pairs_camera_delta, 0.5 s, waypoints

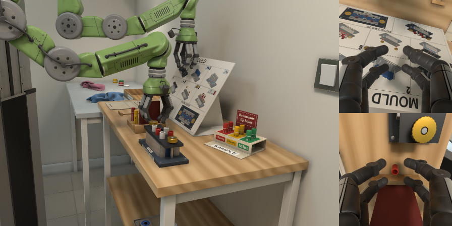R -49 22 991, -4 97 25, -90 7 -43, 28, tips 18 -22 147, 18 22 147, -18 22 147, -18 -22 147. L 66 -201 1174, -4 96 26, -55 -24 80, 23, tips 18 19 147, 18 -20 146, -18 -19 146, -18 19 146. Base. Camera 346, 4 -96 -26

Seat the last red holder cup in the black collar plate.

R: position x=+0 y=+8 z=+3 rotation rx=+0.6 ry=-0.4 rz=-0.3 grip=+1 thumb thumb_x=+0 thumb_y=+0 thumb_z=+0 index index_x=+0 index_y=+1 index_z=+0 middle middle_x=+0 middle_y=+0 middle_z=+0 ring ring_x=+0 ring_y=+0 ring_z=+0 | L: position x=+0 y=+0 z=+0 grip=-1 thumb thumb_x=+0 thumb_y=-1 thumb_z=+0 index index_x=+0 index_y=+0 index_z=+0 middle middle_x=+0 middle_y=+0 middle_z=+0 ring ring_x=+0 ring_y=+0 ring_z=+0 | base forward=+0 left=+0 turn_left=+0.0
